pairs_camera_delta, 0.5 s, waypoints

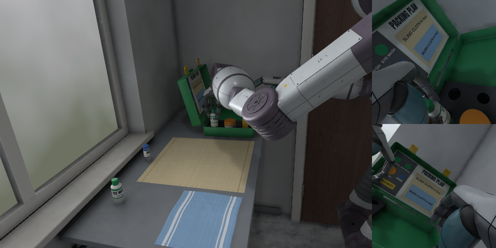R 388 -146 1502, -49 69 53, -78 -62 9, 55, tips 21 20 153, 30 96 155, 6 96 154. L 138 -46 1346, 9 93 36, 46 28 -84, 26, tips 21 -34 153, 31 -81 154, 6 -80 154. Base. Camera 560, -9 -93 -36

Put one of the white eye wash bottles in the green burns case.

R: position x=+0 y=+1 z=+0 rotation rx=+0.0 ry=+0.0 rz=-0.2 grip=+1 thumb thumb_x=+0 thumb_y=+0 thumb_z=+0 index index_x=+0 index_y=+0 index_z=+0 middle middle_x=+0 middle_y=+0 middle_z=+0 | L: position x=+2 y=+6 z=+2 rotation rx=+1.8 ry=-0.2 rz=+0.0 grip=-15 thumb thumb_x=+5 thumb_y=-34 thumb_z=-12 index index_x=-1 index_y=+24 index_z=-8 middle middle_x=+1 middle_y=+11 middle_z=-4 | base forward=+0 left=+0 turn_left=+0.0
